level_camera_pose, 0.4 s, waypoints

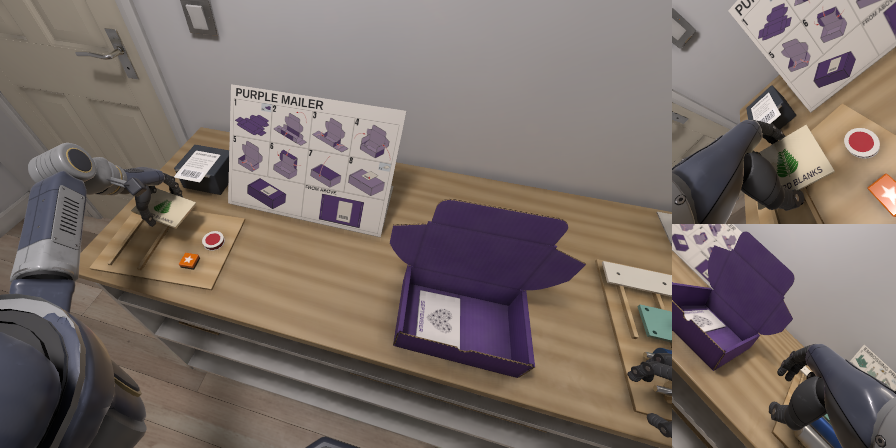R 447 518 113, 0 95 31, 1 -31 95, 39, tips 15 20 124, 24 74 126, 6 74 125, -10 41 67, -21 39 60. L -405 570 528, 0 100 0, -31 0 -95, 74, tips 15 -4 125, 24 -94 126, 7 -92 125, -10 -43 56, -22 -42 51. Base. Head 16 50. Camera 657, 0 77 64, 100 0 0
R612630278500595531501469595039t500500500i500500500m500500500r500500500l500500500 L399642382500600500469500405074t500500500i500500500m500500500r500500500l500500500 B500500500 E500500

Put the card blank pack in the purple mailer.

L423640368500600499452499412059t502490500i499507501m500503500l501501501
